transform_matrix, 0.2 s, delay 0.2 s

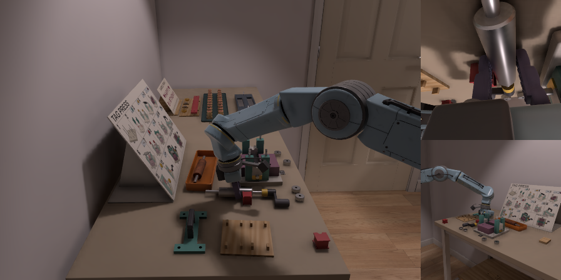R 715 119 18, -14 -15 -98, 77 -63 -1, 27. Base. Camera 127 605 529, 76 -51 -41, -57 -82 -3
matrix: 0.618 0.774 -0.141 0.715 0.759 -0.634 -0.152 0.119 -0.207 -0.013 -0.978 0.018; gripper: 0.027
base: 0.000 0.000 0.000

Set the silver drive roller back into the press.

matrix: 0.619 0.773 -0.138 0.718 0.758 -0.634 -0.152 0.118 -0.205 -0.011 -0.979 0.050; gripper: 0.000
